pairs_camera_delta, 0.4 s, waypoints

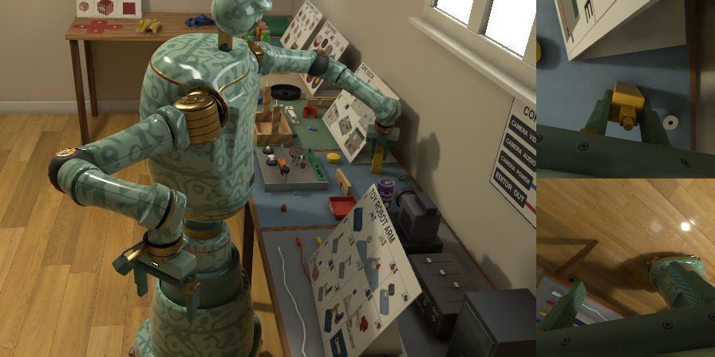R -192 233 1052, -5 86 50, -85 -30 43, 110. L 403 -83 2034, -1 74 67, 98 15 -14, 34. Base. Camera 982, 6 -87 -50

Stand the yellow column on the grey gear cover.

R: position x=+0 y=+0 z=+0 | L: position x=+0 y=-4 z=-4 grip=-6 | base forward=+0 left=+0 turn_left=+0.0
